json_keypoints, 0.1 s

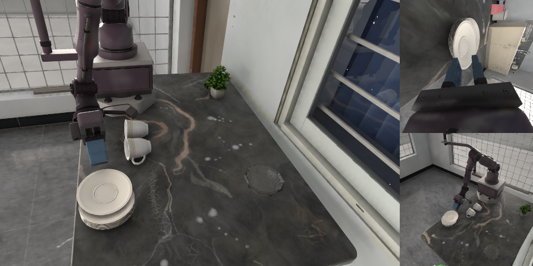R 402 -95 836, 80 7 -59, 59 5 81, 24. Camera 911 -66 1302, -73 31 -61, 33 94 9
{"arm": {"points": [305.5, -103.5, 907.1, 389.1, -96.5, 818.5, 415.0, -94.1, 854.1]}}

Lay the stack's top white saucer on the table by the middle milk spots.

{"arm": {"points": [289.8, -105.6, 891.3, 374.8, -98.0, 804.2, 400.1, -95.9, 840.2]}}
